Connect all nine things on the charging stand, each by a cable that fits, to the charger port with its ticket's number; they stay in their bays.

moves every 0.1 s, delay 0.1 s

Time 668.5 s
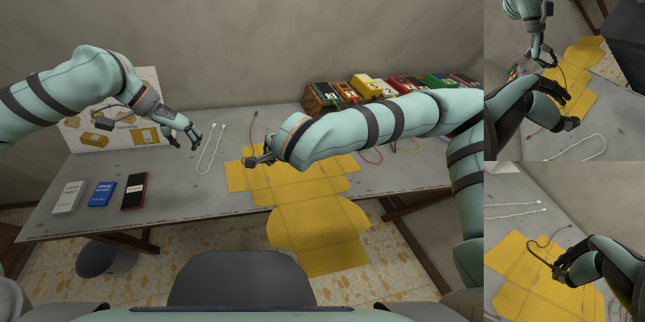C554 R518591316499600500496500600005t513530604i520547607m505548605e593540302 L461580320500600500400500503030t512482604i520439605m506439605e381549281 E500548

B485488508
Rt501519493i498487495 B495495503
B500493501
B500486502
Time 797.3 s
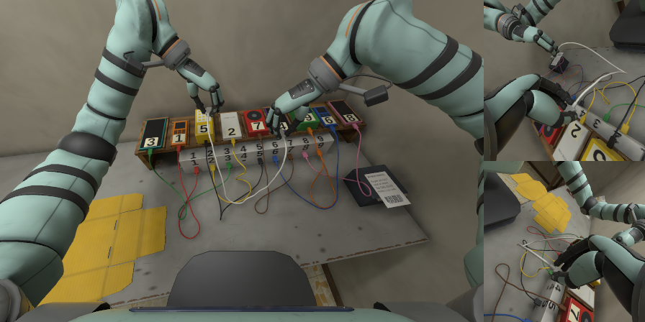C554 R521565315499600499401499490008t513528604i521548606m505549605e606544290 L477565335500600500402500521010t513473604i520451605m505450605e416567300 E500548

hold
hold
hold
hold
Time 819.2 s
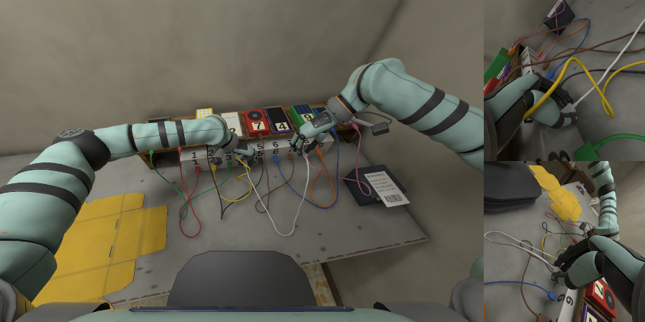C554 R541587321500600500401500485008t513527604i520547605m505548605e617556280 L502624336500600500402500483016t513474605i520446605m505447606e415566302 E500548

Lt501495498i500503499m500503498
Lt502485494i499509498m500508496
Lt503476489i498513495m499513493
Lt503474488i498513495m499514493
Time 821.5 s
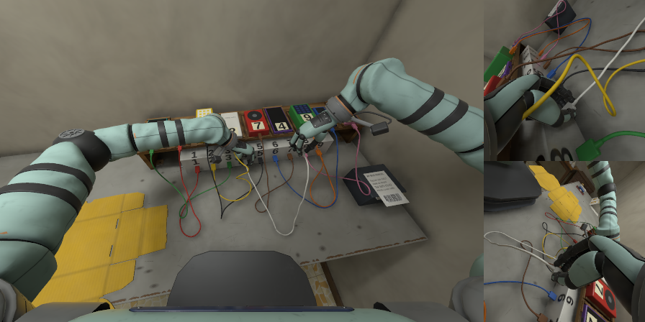C554 R541587321500600500401500485008t513527604i521547606m505548604e617556281 L501624338500600499402500482007t514469604i525452604m506447606e415566302 E500548

L496500504t504464478i492517492m498524487
L499500504
hold
hold
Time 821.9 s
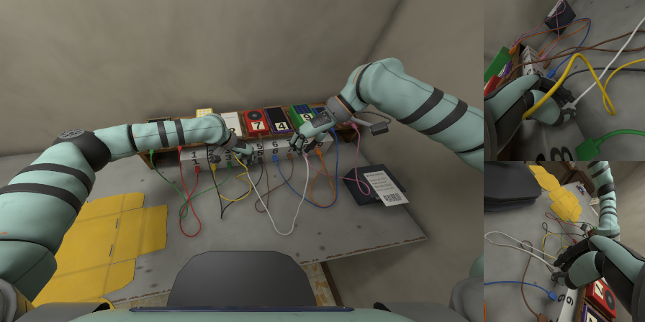C554 R541586321500600500401500485008t513527604i521547606m505548604e617556282 L501624338500600499402500483008t514469604i524451605m507446606e415566303 E500548

hold
L499499502t505465479m497522489
L499499499t503474487i494513494m498518491
Lt501493497i496502499m499505497
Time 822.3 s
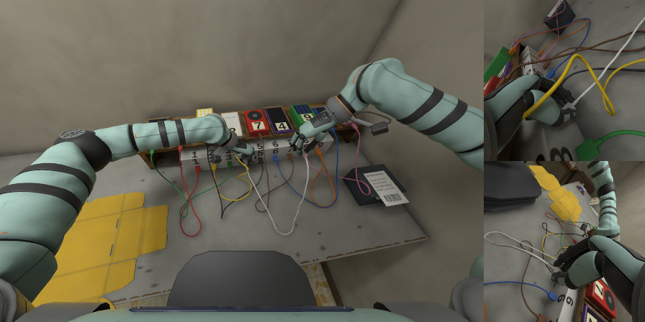C554 R541587321500600500401500485008t513527604i521547606m505548604e617556282 L501624338500600499402500482008t513469604i523451605m507446606e415566303 E500548

Lt500508501i498493501m499497499
L499499500t500511501i499491501m497495499
Lt500511501i499491500
Lt500506500i499491500m498497499
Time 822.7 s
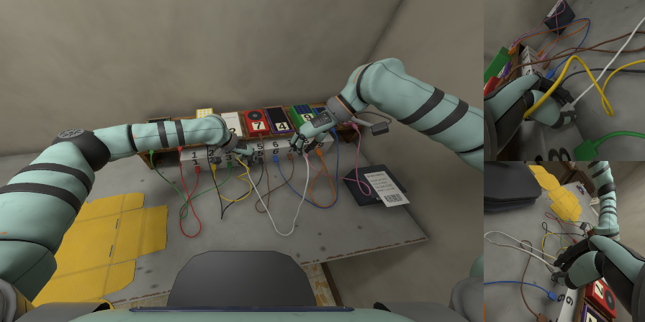C554 R541586321500600500401500485008t513527604i521547606m505548604e617556281 L501625337500600499402500482019t513477604i522446605m506442605e415566302 E500548

Li497494500m499499500
L500496498501500500500t500499500i498500500m500501500
L500492495t500499500i499502500
L501489494
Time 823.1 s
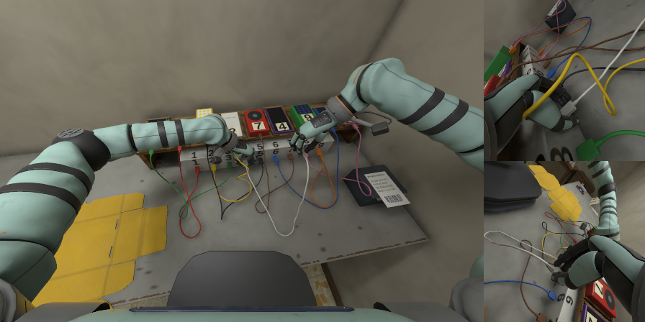C554 R541587321500600500401500485008t513527604i521547606m505548604e617556280 L501624336500600500402500482027t513480604i519439605m505441605e414565301 E500548

L502487493i501502500
L504486491500502500500
L507486489500505500500
L508486486500507500500
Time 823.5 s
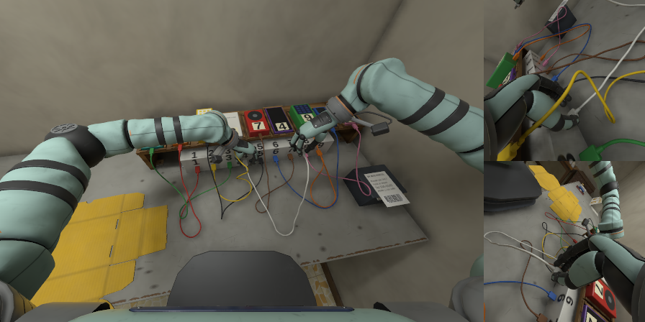C554 R541587321500600500401500485008t513527604i521547606m505548604e617556280 L503619334500600500401500483025t513479604i520442605m505442605e414563302 E500548

L508487484500507500500
L507489486500506500500
L505491489500504500500
L502495494500502500500
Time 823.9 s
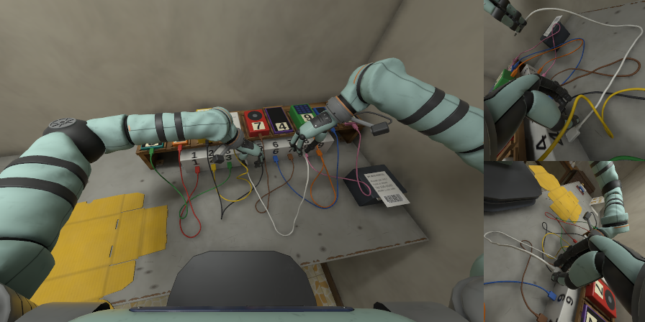C554 R541587321500600500401500485008t513527604i521547606m505548604e617556280 L507614328499600501400500494025t513479604i520442605m505442605e416560303 E500548

Rt503517494i497490496m500494498
hold
hold
L500498499
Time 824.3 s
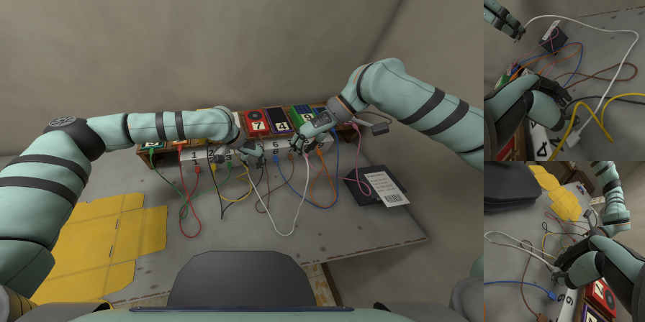C554 R541587321500600500401500485008t513527604i520547606m505548605e617556280 L507613327499600501400499495025t513479604i520442605m505442605e416559303 E500548

hold
R499499502 L499493498
R498502507 L500484497499501499500
R497503511500499500500 L500474496
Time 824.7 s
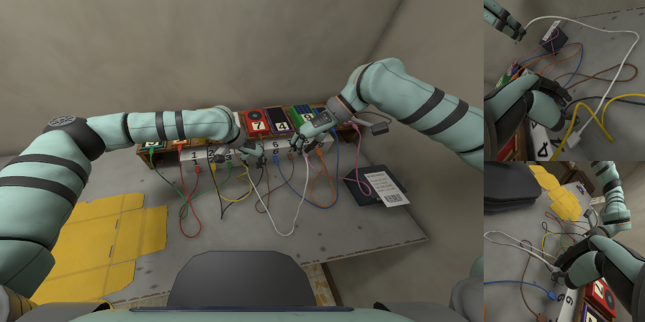C554 R541587322500600500401500485008t513527604i520547606m505548605e616556281 L507611327500600501400500495025t513479604i520442605m505442605e416558304 E500548

R498504512 L498465495
R498504512 L495459492500498500500
R498503511 L491455488499495500500
R497503511501499500500 L481457486499494500500
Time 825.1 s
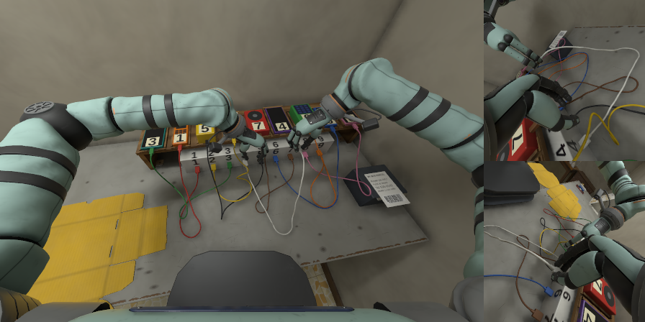C554 R540589327500600499401500484008t513527604i520547606m505548605e613558284 L506596324500600500400500493025t513479604i520442605m505442605e412546303 E500548

R497503511 L468465485500492500500e469472484
R497504511 L463476486500492500500e466478480
R497504512500499499500 L465486489499493500500
R498502509 L476493493499495500500
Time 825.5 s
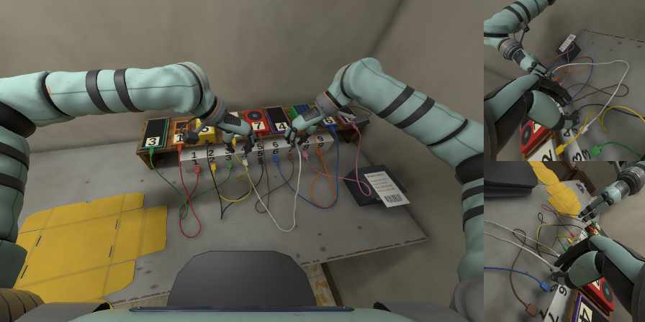C554 R539591333500600500401500483008t513527604i520547606m505548605e610560287 L495583319501600501401501483025t513479604i520442605m505442605e401538297 E500548

R500500504 L490497497
L498498499
hold
R500498498
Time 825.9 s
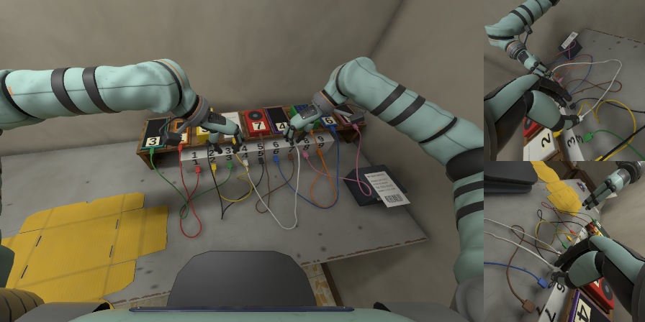C554 R539592335500600500402500482008t513527604i520547606m505548605e609560289 L489581317501600500402501479025t513479604i520442605m505442605e396536293 E500548

hold
hold
R498498499
hold
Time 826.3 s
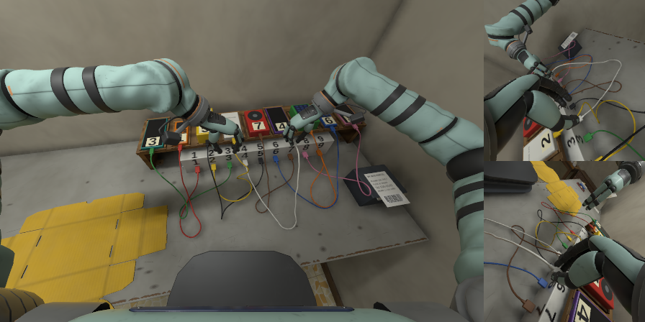C554 R539592335500600500402500482008t513527604i520547606m505548605e609560289 L489581317501600500402501479025t513479604i520442605m505442605e396536293 E500548

hold
Rt501517494i499491496m500494497
R500498498
R500499499
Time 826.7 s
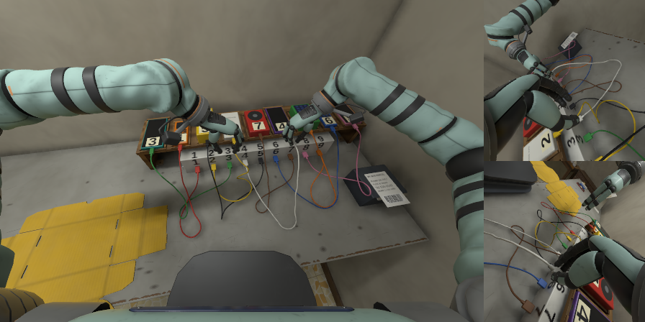C554 R539592335500600500402500482008t513527604i520547606m505548605e609560289 L489581317501600500402500479025t513479604i520442605m505442605e396536293 E500548

R500503505500499500500
R500508512500498500500
R500512518500497500500
R500515522501497500500
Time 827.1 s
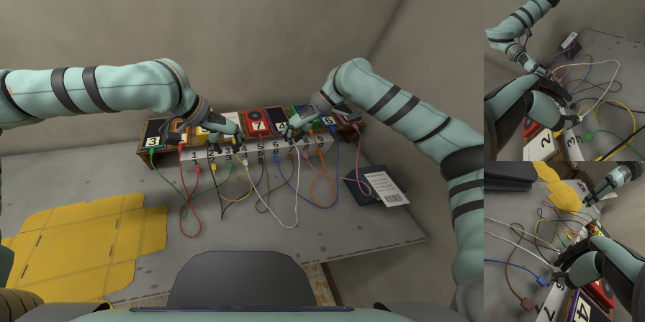C554 R539594338500600500402500481008t512527604i521547605m505549605e607561290 L489581317501600500402500479025t513479604i520442605m505442605e396536293 E500548

R499513520501498500500
R499510516501498500500
R499507512
R499505508
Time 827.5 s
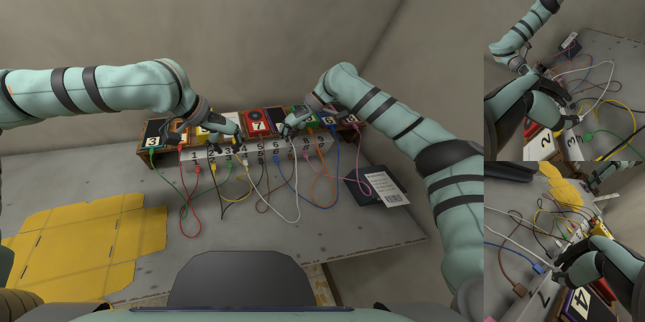C554 R539601347500600500403499476008t512527604i521547605m505549605e600564295 L489581317501600500402500479025t513479604i520442605m505442605e396536293 E500548

R499503505t503516495
R499501503
R499500501
hold
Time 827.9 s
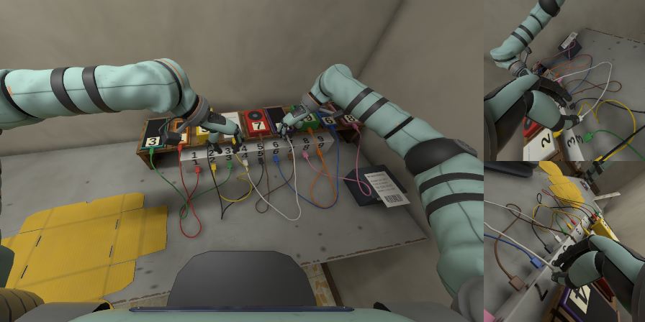C554 R538603350500600500403500476008t513527604i521547605m505549605e597565296 L489581317501600500402500479025t513479604i520442605m505442605e396536293 E500548

R500498499
hold
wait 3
R501499499
hold
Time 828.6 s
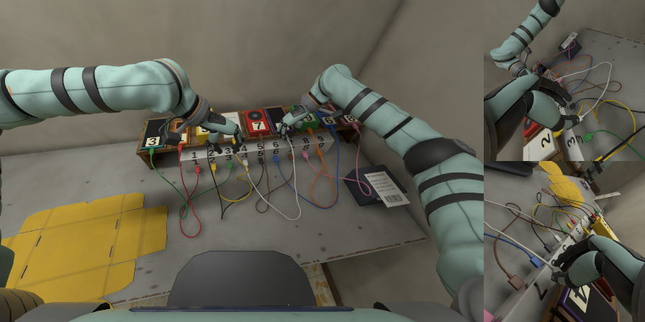C554 R538603351500600500403500476008t513527605i521547605m505549605e597565296 L489581317501600500402501479025t513479604i520442605m505442605e396536293 E500548

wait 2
R499498499
R498498500
R498498502
R499498503
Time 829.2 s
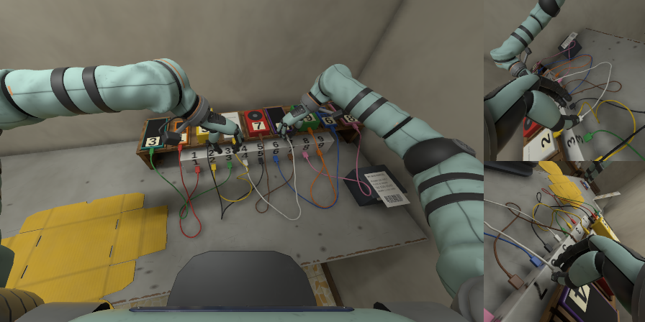C554 R538603351500600500403500476008t513527605i521547605m505549605e596565297 L489581317501600500402500479025t513479604i520442605m505442605e396536293 E500548

R500498502
R500498501t503517494
R501498500
R501499500
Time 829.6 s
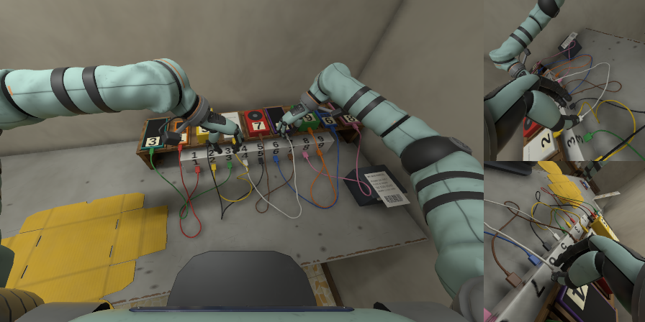C554 R538603352500600500403500476008t513527605i521547605m505549605e595565297 L489581317501600500402501479025t513479604i520442605m505442605e396536293 E500548

hold
hold
R500499501500499500500t503519493i497490496m499491496
R500499502t503524490i496487495m499489494
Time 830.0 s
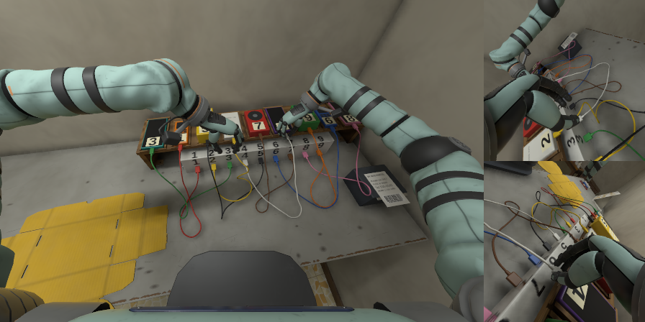C554 R538603353500600500403500476008t514528604i521547605m505549605e595565298 L489581317501600500402501479025t513479604i520442605m505442605e396536293 E500548

R500499503t503525490
R500499504500499500500i497486494m499488494
Rt502523490i497484493
Rt501523490
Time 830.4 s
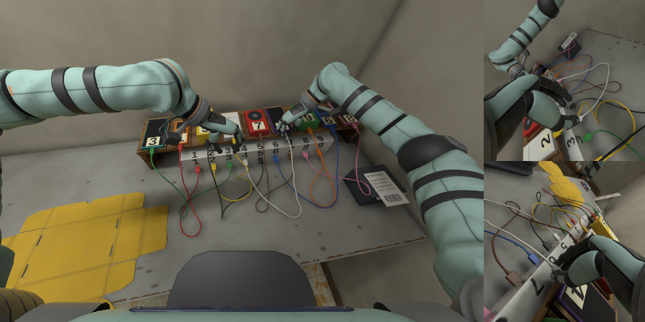C554 R538603354500600500403500474007t515529604i520549606m505549605e593565299 L489581318501600500402501479025t513479604i520442605m505442605e396536294 E500548

hold
Rt500522490
Rt501526487i498482492m499487493
R501500503500504499500t501530484i497479490m499485491
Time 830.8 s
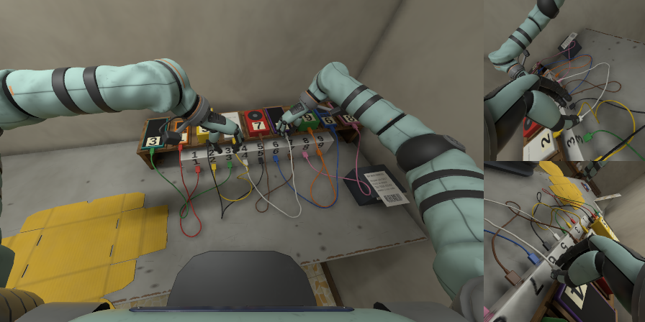C554 R538603354500600500403500474007t515529604i519549606m505549605e593565299 L489581318501600500402501479025t513479604i520442605m505442605e396536294 E500548

R501500504500507500500t501531483
R501499504501506500500i493481491m500484491
R500499505501504500500
R500500506
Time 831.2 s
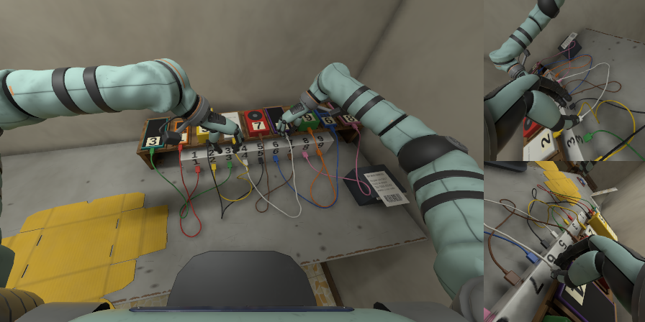C554 R538603355500600500402500481007t516530604i522548606m508549605e594565299 L489581318501600500402501479025t513479604i520442605m505442605e396536294 E500548

R500500506
R501500506t502532482m500484491 L500500501
R502500506
R500500505
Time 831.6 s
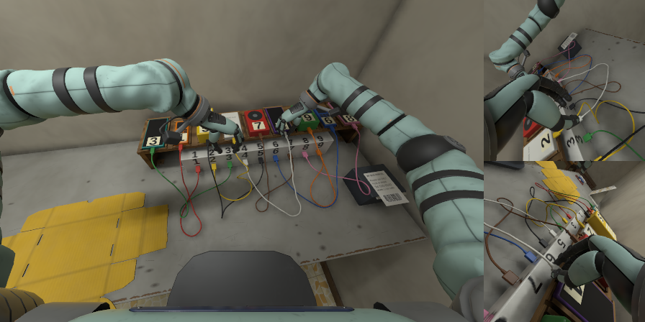C554 R538603356500600500402500482006t516530604i521549606m505549605e593565300 L489581318501600500402501479025t513479604i520442605m505442605e396536294 E500548

R497500504
hold
hold
hold
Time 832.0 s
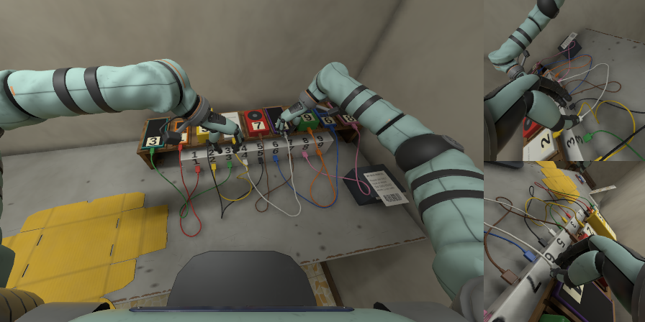C554 R538603356500600500402500482006t518530604i522549606m508549605e593565300 L489581318500600500402500479025t513479604i520442605m505442605e396536294 E500548

hold
R499499501
R499499499
R499499498
R500499497
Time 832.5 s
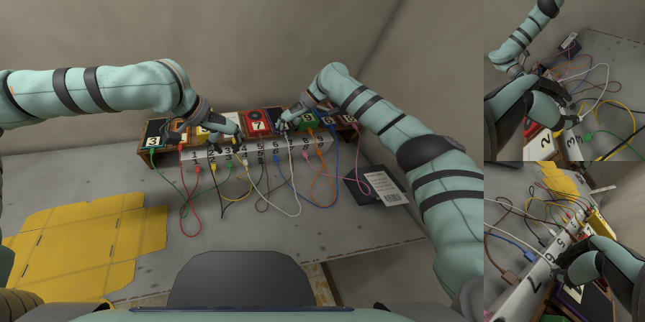C554 R538603356500600500402500482006t517530604i522549606m508549605e593565299 L489581318501600500402500479025t513479604i520442605m505442605e396536294 E500548

hold
hold
hold
Rt500525488i496485494m497488494
Rt500509497i499495498m499496498
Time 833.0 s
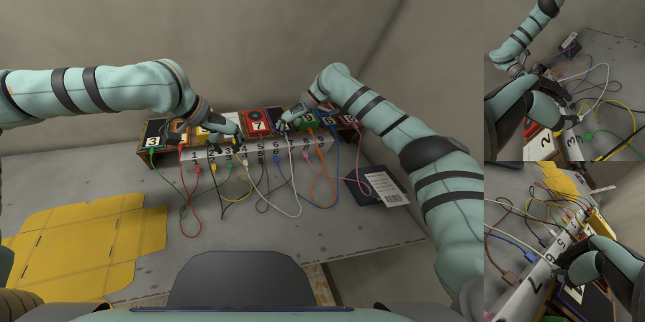C554 R538603354500600500402500482007t516530604i521549606m507549605e595565298 L489581317501600500402501479025t513479604i520442605m505442605e396536293 E500548

Rt500499500i500501500m501500500
Rt500499500i500501500m501501500
Rt500499500i500502500m501502500
R500499499t500499500i500502500m500503500
Rt499495500i500507500m500506500
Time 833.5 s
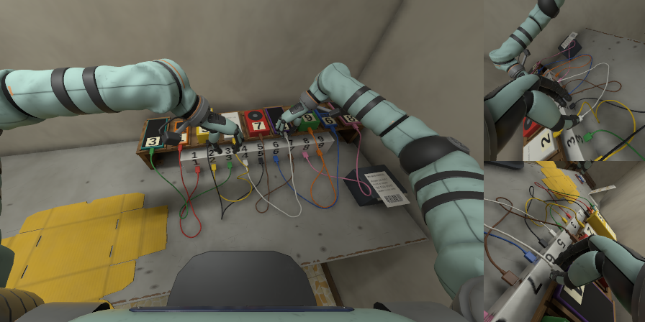C554 R538603354500600500402500482011t516527604i521551606m507551605e595565298 L489581317501600500402501479025t513479604i520442605m505442605e396536293 E500548

Rt498491500i499508499m500510500
Rt497494500i499506499m500510500
Ri499502499m499510501
Rt498500500m498508502
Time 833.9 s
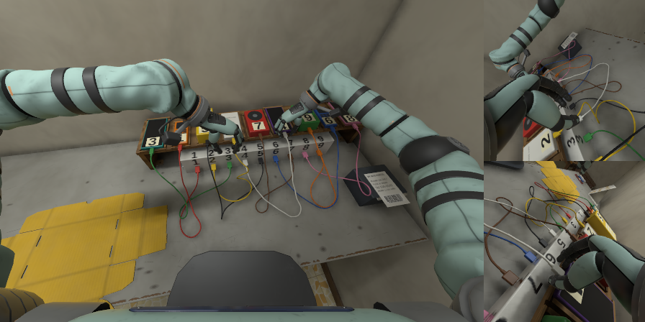C554 R538603355500600500402500482025t514520604i521559605m507557603e594565298 L489581317501600500402500479025t513479604i520442605m505442605e396536293 E500548

Rm498507502
Rm498506502
Rm498505502
Rm499504503
hold
R499498499
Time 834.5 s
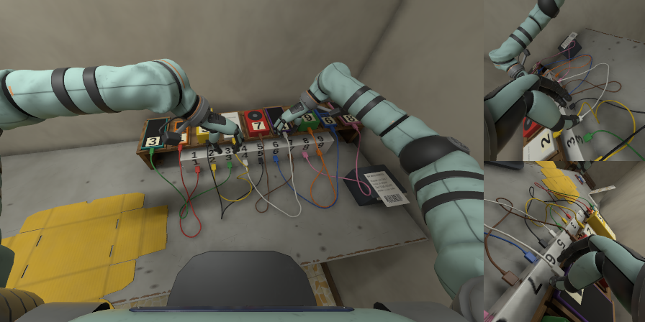C554 R538603355499600500402500482026t513520604i520558605m504560605e595565298 L489581317501600500402500479025t513479604i520442605m505442605e396536293 E500548

R499489499
R500478496m500503502
R501472484
R503472471m501495499
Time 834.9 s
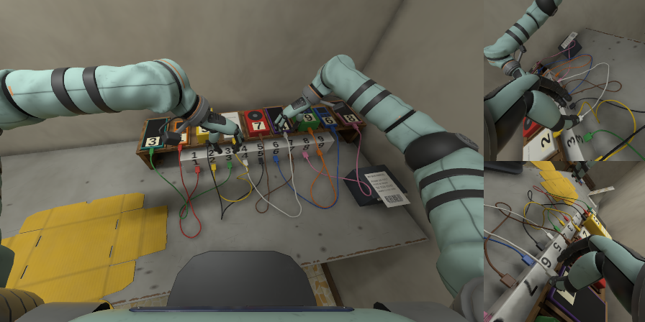C554 R538597353500600500402500482028t513520604i520558605m504564607e596563297 L489581317501600500402501479025t513479604i520442605m505442605e396536292 E500548

R504479461
R505486458499500500500m501495498
R504490463
R503493472
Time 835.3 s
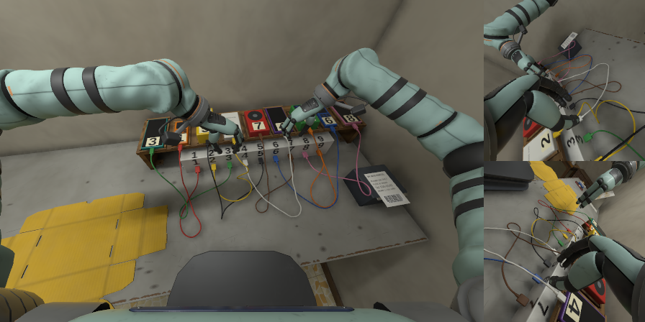C554 R540589337500600501402501483025t513520604i520558605m505559606e607559291 L489581317501600500402501479025t513479604i520442605m505442605e396536293 E500548

R501496484
hold
hold
hold
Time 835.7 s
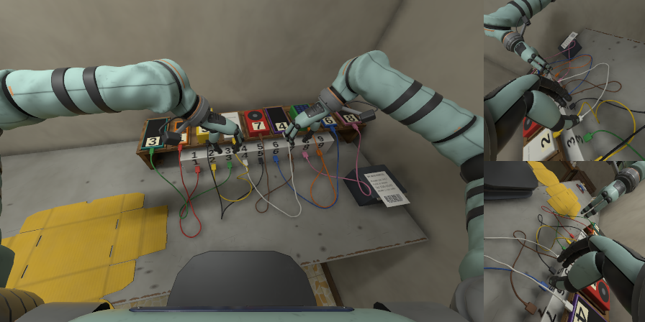C554 R540588331500600500402500483025t513520604i520558605m505558605e612558286 L489581317501600500402500479025t513479604i520442605m505442605e396536293 E500548

R506484488500501500500 L498489490
R513469476500503500500 L496479481500499501500
R515464471500503500500 L495476476
R514467473500503500500 L495478477500499500500
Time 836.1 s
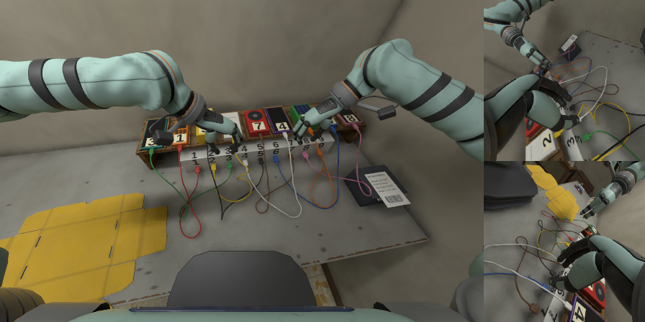C554 R544579325500600501401500485025t513520604i520558605m505558605e616553282 L488576312500600500402500478025t513479604i520442605m505442605e395533291 E500548

R508480484 L497486488500499500500
L499495497
L499500501
hold
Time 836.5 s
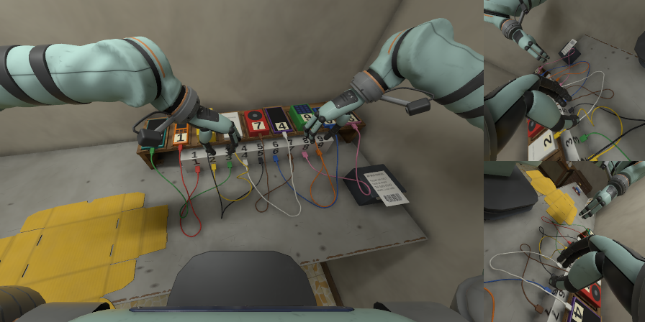C554 R547573320500600501401500487025t513520604i520558605m505558605e620548278 L487571308500600500403500477025t513479604i520442605m505442605e393528289 E500548

hold
hold
R500497496 L500498496
L500498497
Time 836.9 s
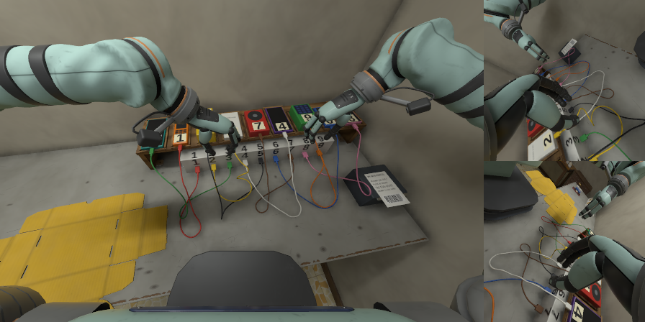C554 R547573320500600500401500487025t513520604i520558605m505558605e620547277 L487571308500600500403500477025t513479604i520442605m505442605e393528288 E500548

hold
hold
hold
hold
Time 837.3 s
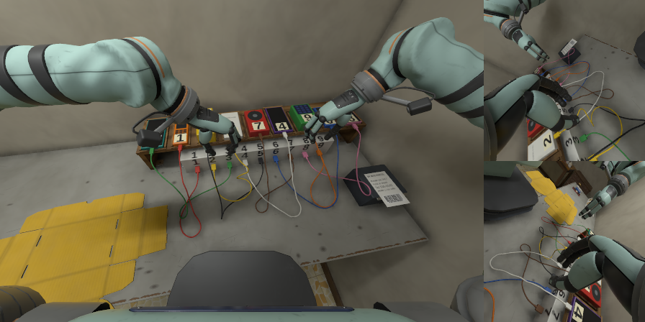C554 R547573320500600500401500487025t513520604i520558605m505558605e620547277 L487571308500600500403500477025t513479604i520442605m505442605e393528288 E500548

hold
hold
hold
hold
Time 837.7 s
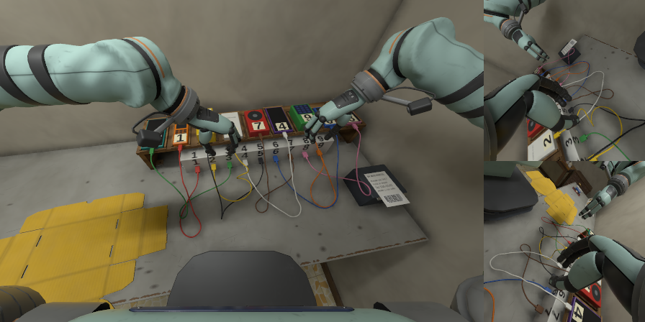C554 R547572320500600500401500487025t513520604i520558605m505558605e620547277 L487571308500600500403500477025t513479604i520442605m505442605e393528289 E500548

hold
hold
hold
hold
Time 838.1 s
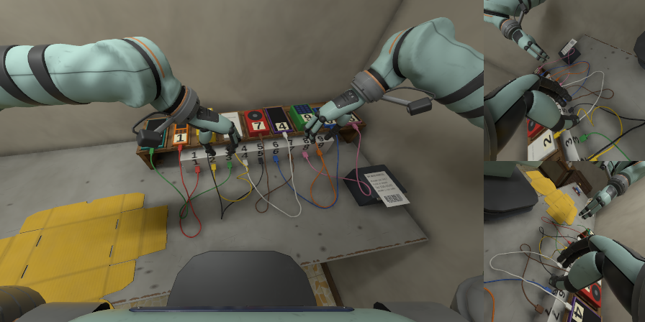C554 R547573320500600500401500487025t513520604i520558605m505558605e620547277 L487571308500600500403500477025t513479604i520442605m505442605e393528288 E500548

done
